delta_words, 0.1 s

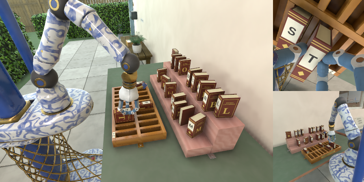R -71 457 529, -13 99 5, 14 7 -99, 20, tips 0 -27 146, 6 12 141, -7 12 141. Base. Camera 1430, -4 55 84, 100 7 0

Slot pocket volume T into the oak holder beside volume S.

R left 1 down 11 near 1 tipaway 0 close 15t500520491i494488494m506488494
